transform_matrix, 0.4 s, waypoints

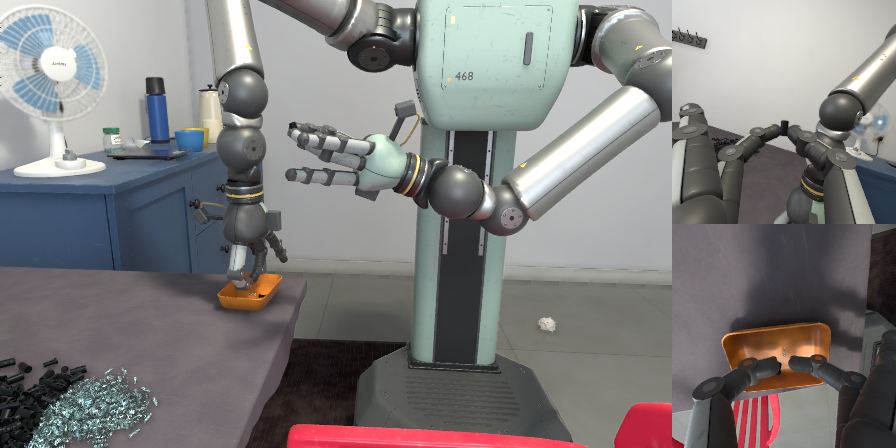R 404 -428 24, -4 1 -100, -99 13 4, 9, tips 0 -14 128, 23 102 129, 0 12 131, -23 102 129. L 499 -322 284, 17 -92 36, -97 -10 21, 6, tips 0 13 145, 23 -93 137, 0 -11 146, -23 -94 136. Camera 1146 -211 334, -96 -9 -26, -10 100 0
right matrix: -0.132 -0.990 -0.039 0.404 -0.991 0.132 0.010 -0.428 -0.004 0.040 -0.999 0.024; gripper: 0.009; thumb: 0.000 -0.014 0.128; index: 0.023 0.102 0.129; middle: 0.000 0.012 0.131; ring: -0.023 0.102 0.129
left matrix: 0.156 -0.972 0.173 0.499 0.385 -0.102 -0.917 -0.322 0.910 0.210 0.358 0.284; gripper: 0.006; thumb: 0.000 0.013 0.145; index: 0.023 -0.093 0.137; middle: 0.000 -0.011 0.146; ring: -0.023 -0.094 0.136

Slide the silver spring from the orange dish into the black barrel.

right matrix: -0.156 -0.987 -0.036 0.403 -0.988 0.156 0.007 -0.431 -0.002 0.037 -0.999 0.004; thumb: 0.000 -0.014 0.129; index: 0.023 0.103 0.128; middle: 0.000 0.013 0.131; ring: -0.023 0.103 0.128
left matrix: 0.156 -0.972 0.173 0.499 0.384 -0.102 -0.918 -0.322 0.910 0.209 0.358 0.284; gripper: 0.000; thumb: 0.000 0.010 0.144; index: 0.023 -0.095 0.135; middle: 0.000 -0.007 0.145; ring: -0.023 -0.095 0.136
